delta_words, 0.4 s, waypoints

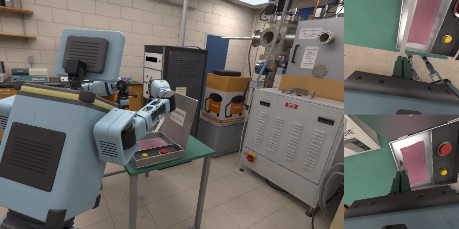R -99 416 1292, -1 100 0, 47 0 -88, 2. L -284 416 1188, 0 100 1, 46 1 -89, 2. Base. Camera 625, 2 30 95, 100 -8 0

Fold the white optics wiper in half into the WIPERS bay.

R right 12 down 17 away 23 ccw 3 open 3 L right 18 down 18 away 15 ccw 3 open 3 B500500500
